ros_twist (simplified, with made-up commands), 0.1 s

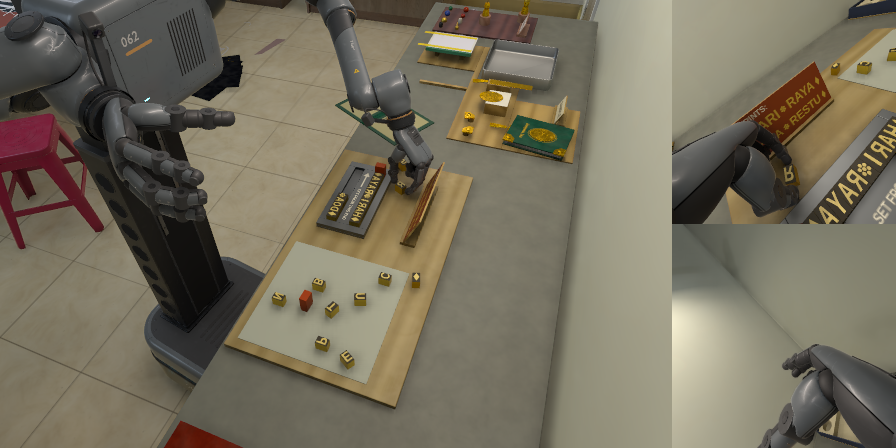R 514 -279 522, 89 43 -12, 44 -90 4, 96, tips 17 -13 122, 29 106 123, 6 107 125, -18 107 121. L 492 264 35, -17 -17 -97, -98 9 16, 16, tips 16 -24 123, 25 -68 125, 6 -44 75, -13 -40 66. Camera 864 -556 849, -39 56 -73, 85 53 -5

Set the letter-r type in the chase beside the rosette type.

right_twist: {linear: {x: 0.000, y: 0.000, z: 0.000}, angular: {x: 0.00, y: 0.00, z: 0.00}}
right_gripper: {position: 0.096}
right_thumb: {thumb_x: 0.000, thumb_y: 0.000, thumb_z: 0.000}
right_index: {index_x: 0.000, index_y: 0.000, index_z: 0.000}
right_middle: {middle_x: 0.000, middle_y: 0.000, middle_z: 0.000}
right_ring: {ring_x: 0.000, ring_y: 0.000, ring_z: 0.000}
left_twist: {linear: {x: 0.000, y: 0.000, z: 0.000}, angular: {x: 0.00, y: 0.00, z: 0.00}}
left_gripper: {position: 0.011}
left_thumb: {thumb_x: 0.004, thumb_y: -0.025, thumb_z: 0.000}
left_index: {index_x: 0.001, index_y: 0.020, index_z: 0.000}
left_middle: {middle_x: 0.000, middle_y: 0.000, middle_z: 0.000}
left_ring: {ring_x: 0.000, ring_y: 0.000, ring_z: 0.000}
